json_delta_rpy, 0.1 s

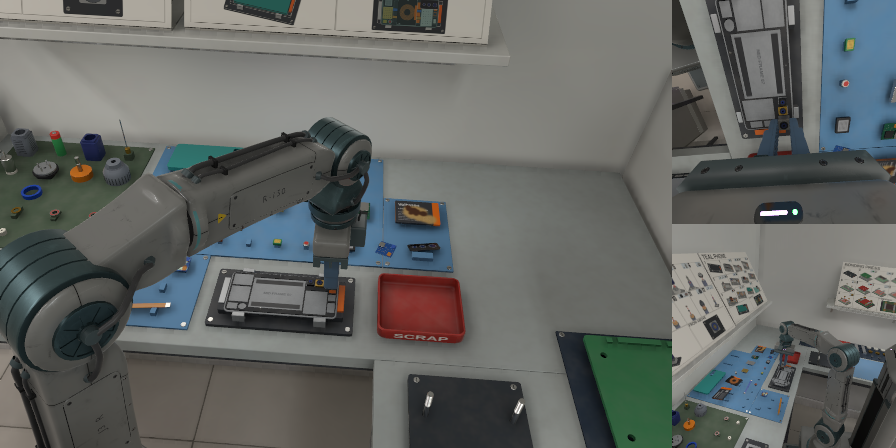R 315 -290 40, 0 0 -100, 99 -17 0, 15. Base. Camera -253 -221 666, 73 -9 -67, -10 -99 3

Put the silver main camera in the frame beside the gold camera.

{"arm": {"position": {"x": 0.5, "y": -0.2, "z": -1.9}, "grip": 0.10}}
